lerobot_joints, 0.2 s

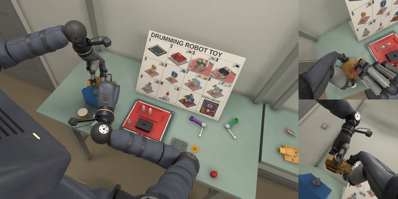R joints 46 18 -77 124 -38 -80 74, 505 57 974, 81 23 -54, 53 9 84, 22, tips 15 28 124, 24 65 125, 6 65 125, -9 40 61, -20 39 55. L joints 89 35 -77 95 88 -93 62, 516 104 969, -50 -14 -85, -86 4 50, 55, tips 15 -13 124, 24 -82 125, 7 -83 125, -10 -43 56, -22 -42 51. Torso joints 616. Base. Camera 36 -214 1591, 59 12 -80, 27 -96 5
{"right_j1.pos": 46.1, "right_j2.pos": 18.0, "right_j3.pos": -76.9, "right_j4.pos": 124.3, "right_j5.pos": -38.4, "right_j6.pos": -79.9, "right_j7.pos": 74.1, "right_grip.pos": 23, "right_thumb_x.pos": 15.2, "right_thumb_y.pos": 28.4, "right_thumb_z.pos": 124.1, "right_index_x.pos": 24.3, "right_index_y.pos": 65.4, "right_index_z.pos": 125.2, "right_middle_x.pos": 6.0, "right_middle_y.pos": 65.5, "right_middle_z.pos": 125.0, "right_ring_x.pos": -9.4, "right_ring_y.pos": 39.7, "right_ring_z.pos": 60.6, "right_little_x.pos": -20.4, "right_little_y.pos": 39.0, "right_little_z.pos": 54.6, "left_j1.pos": 89.0, "left_j2.pos": 35.3, "left_j3.pos": -76.5, "left_j4.pos": 94.7, "left_j5.pos": 88.2, "left_j6.pos": -92.7, "left_j7.pos": 61.8, "left_grip.pos": 57, "left_thumb_x.pos": 15.2, "left_thumb_y.pos": -13.0, "left_thumb_z.pos": 124.5, "left_index_x.pos": 23.9, "left_index_y.pos": -82.1, "left_index_z.pos": 125.1, "left_middle_x.pos": 7.4, "left_middle_y.pos": -82.9, "left_middle_z.pos": 125.2, "left_ring_x.pos": -10.0, "left_ring_y.pos": -42.9, "left_ring_z.pos": 55.7, "left_little_x.pos": -22.0, "left_little_y.pos": -41.6, "left_little_z.pos": 50.6, "t1.pos": 616.3, "forward.pos": 0.0, "left.pos": 0.0, "turn_left.pos": 0.0}

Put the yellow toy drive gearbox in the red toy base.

{"right_j1.pos": 46.1, "right_j2.pos": 18.0, "right_j3.pos": -76.9, "right_j4.pos": 124.3, "right_j5.pos": -38.3, "right_j6.pos": -80.0, "right_j7.pos": 74.0, "right_grip.pos": 8, "right_thumb_x.pos": 19.1, "right_thumb_y.pos": 61.4, "right_thumb_z.pos": 110.8, "right_index_x.pos": 21.7, "right_index_y.pos": 49.6, "right_index_z.pos": 119.3, "right_middle_x.pos": 5.0, "right_middle_y.pos": 49.3, "right_middle_z.pos": 117.6, "right_ring_x.pos": -9.5, "right_ring_y.pos": 39.8, "right_ring_z.pos": 58.3, "right_little_x.pos": -20.4, "right_little_y.pos": 39.0, "right_little_z.pos": 53.1, "left_j1.pos": 89.0, "left_j2.pos": 35.4, "left_j3.pos": -76.5, "left_j4.pos": 94.8, "left_j5.pos": 88.2, "left_j6.pos": -92.6, "left_j7.pos": 61.8, "left_grip.pos": 41, "left_thumb_x.pos": 16.2, "left_thumb_y.pos": -24.0, "left_thumb_z.pos": 123.5, "left_index_x.pos": 22.9, "left_index_y.pos": -77.1, "left_index_z.pos": 125.1, "left_middle_x.pos": 6.5, "left_middle_y.pos": -76.9, "left_middle_z.pos": 124.2, "left_ring_x.pos": -10.2, "left_ring_y.pos": -43.1, "left_ring_z.pos": 55.6, "left_little_x.pos": -21.4, "left_little_y.pos": -41.2, "left_little_z.pos": 50.7, "t1.pos": 616.3, "forward.pos": 0.0, "left.pos": 0.0, "turn_left.pos": 0.0}
